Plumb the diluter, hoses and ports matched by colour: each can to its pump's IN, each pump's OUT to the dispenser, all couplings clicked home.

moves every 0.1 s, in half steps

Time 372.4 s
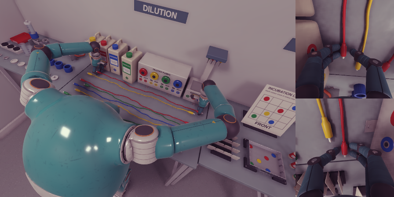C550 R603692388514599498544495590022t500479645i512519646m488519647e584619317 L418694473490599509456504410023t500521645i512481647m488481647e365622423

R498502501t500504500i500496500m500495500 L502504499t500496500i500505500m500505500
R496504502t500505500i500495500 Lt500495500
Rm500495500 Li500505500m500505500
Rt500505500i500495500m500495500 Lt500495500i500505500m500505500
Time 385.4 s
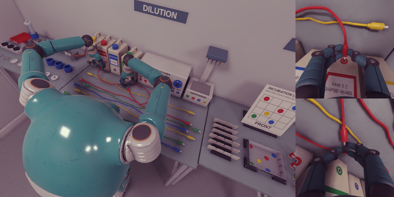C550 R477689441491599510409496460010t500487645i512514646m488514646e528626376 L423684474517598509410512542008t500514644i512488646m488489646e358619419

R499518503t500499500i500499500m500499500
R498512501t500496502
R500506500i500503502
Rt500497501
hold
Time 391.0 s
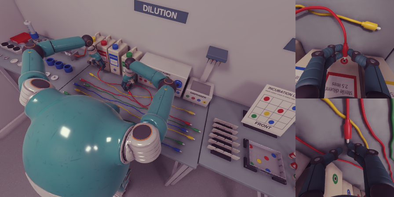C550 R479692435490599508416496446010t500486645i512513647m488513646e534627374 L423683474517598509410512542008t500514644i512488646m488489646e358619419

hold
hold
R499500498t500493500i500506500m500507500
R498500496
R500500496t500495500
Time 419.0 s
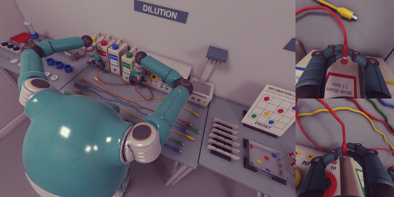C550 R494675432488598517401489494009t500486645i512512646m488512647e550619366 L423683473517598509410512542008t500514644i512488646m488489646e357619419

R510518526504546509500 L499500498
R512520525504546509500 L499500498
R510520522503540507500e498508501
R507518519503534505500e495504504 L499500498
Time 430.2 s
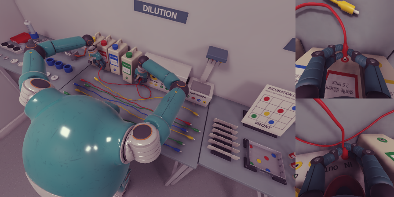C550 R500684447492595531410480539004t500488644i512504644m488513646e547624367 L425684476518598509410513542007t500513644i512488646m488490645e359621420

L503506507
L503506505
L503504505
L502500504
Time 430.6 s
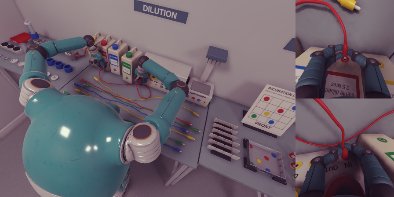C550 R500684447492595531410480539004t500488644i512504644m488513646e547624367 L425685477518598509410512542007t500513644i512488646m488490645e361622421

L501496502
L501496502m500523488
L502496504
L503496507
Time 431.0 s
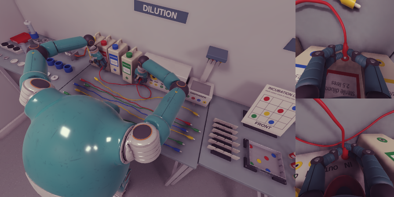C550 R500684447492595531410480539004t500488644i512504644m488513646e547624367 L426684478518598509410512542007t500513644i512488646m488490645e362622421

L504496509
L505496511
L505494511
Lt500484491i500515493m500515493
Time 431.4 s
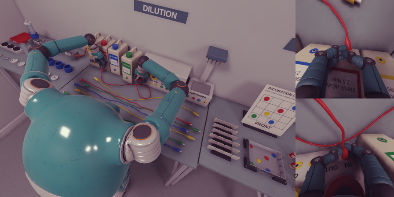C550 R500684447492595531410480539004t500488644i512504644m488513646e547624367 L427684480518598509410513542000t500500638i512498642m488499642e363622422

Lt500485491i500515492
L500500500t500509508i500496505m500496505
Lt500508507i500497504m500497504
Lt500505505m500498503
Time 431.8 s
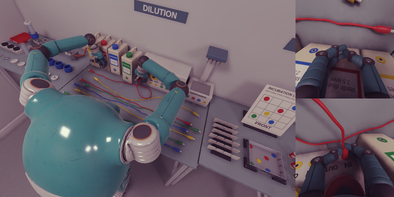C550 R500684447492595531410480539004t500488644i512504644m488513646e547624367 L427684480518598509410512542000t500503643i512496646m488497645e364622422

R500500500500500500500 Lt500499500i500503499m500502499
Lt500486492i500514493m500512494
Lt500476484i500522487m500521488
Lt500474482i500523486m500523486
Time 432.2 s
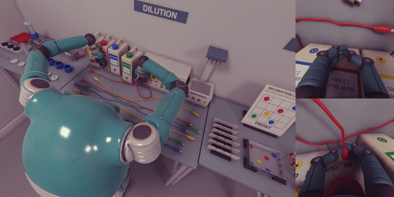C550 R500684447492595531410480539004t500488644i512504644m488513646e547624367 L427684480518598509410512542000t500501642i512499645m488499645e364622422

Lt500477483i500521487m500521487
Rt500537473i500472482m500466480 Lt500482487i500517490m500517490
Rt500533478i500475485m500469484 Lt500486490i500513493m500513493
Rt500530481i500478487m500472486 L498496496t500497496i500503497m500502497
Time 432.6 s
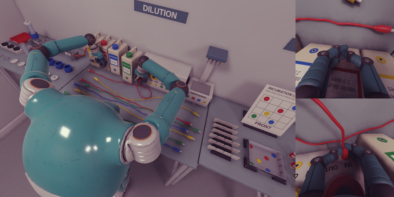C550 R500684447492595531410480539004t500488644i512504644m488513646e547624367 L427684480518598509410512542000t500500641i512500644m488500644e364622422

L497492493500498500500t500513502i500487502m500487502
L495490489500490500500t500522503i500479503m500479503
L493486485498480501500t500522504i500480503m500480503
L489482481498470501500t500514503i500487502m500487502
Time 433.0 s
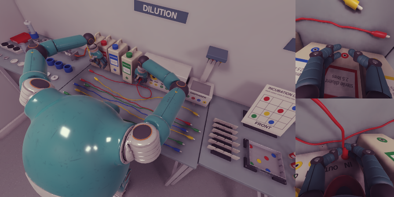C550 R500684447492595531410480539004t500487644i512504644m488513646e547624367 L425681477516598510406512533021t500520644i512482647m488482647e361620421

L485478478498462501500t500505501
L479478479496456502500t500501501i500499500m500499500
L474478481496452502500
L466480485497452503500t500499501m500501500
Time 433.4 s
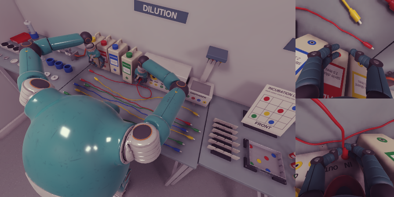C550 R500684447492595531410480539004t500487644i512504644m488513646e547624367 L420676473511598514401511499026t500522645i512479647m488479647e356617418

L465486490497452503500t500499500i500501500
L464490494496450502500
L462496500496450502500t500499500
L461500502496450502500
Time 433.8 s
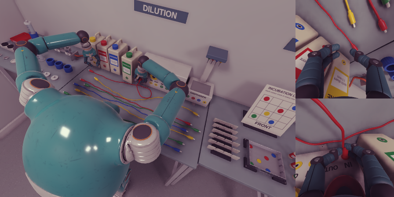C550 R500684447492595531410480539004t500488644i512504644m488513646e547624367 L412675472503599515407508463024t500521645i512480647m488480647e353614416

L463504506496450502500m500501499
L466508507499450503500e497492497
L467514509497450503500
L471522509496450502500
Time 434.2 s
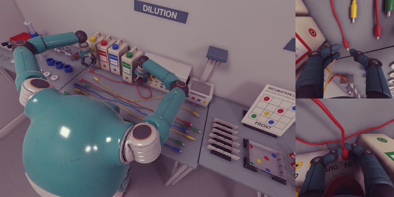C550 R500684447492595531410480539004t500487644i512504644m488513646e547624367 L404677474496599513428506431023t500521645i512480647m488481646e352613415

L478532510496454502500
L488532512499460503500
L495530513499466503500
L501528511498478501500
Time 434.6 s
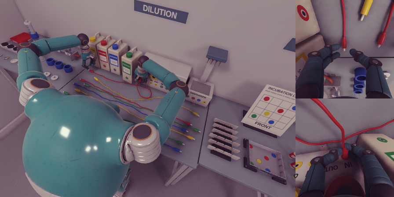C550 R500684447492595531410480539004t500487644i512504644m488513646e547624367 L402684476491599510450504414023t500521645i512480647m488481646e355617417

L502524508500490500500
L502518504
L501512502
L501506502500500500500
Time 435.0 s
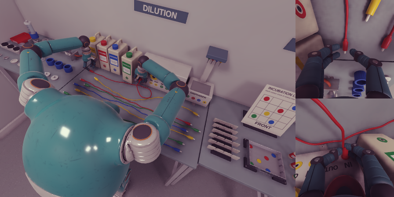C550 R500684447492595531410480539004t500487644i512504644m488513646e547624367 L402687477491599510452504412023t500521645i512480647m488481646e356619418

hold
hold
hold
L502508499
L502516499500498500500
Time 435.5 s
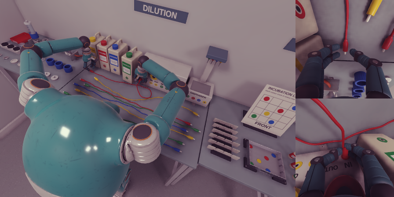C550 R500684447492595531410480539004t500487644i512504644m488513646e547624367 L402688477491599510452504412023t500521645i512480647m488481646e356620418

L501522497
L501524497500498500500
L502522499
L500516500
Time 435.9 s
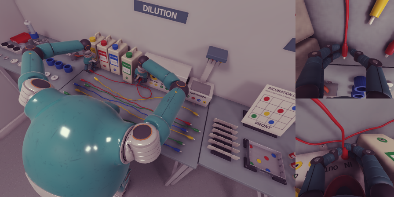C550 R500684447492595531410480539004t500487644i512504644m488513646e547624367 L403693477491599509453504412023t500521645i512480647m488481646e357622418

L500510500
L500506500
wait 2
L502504499t500495500i500506499m500504500
hold
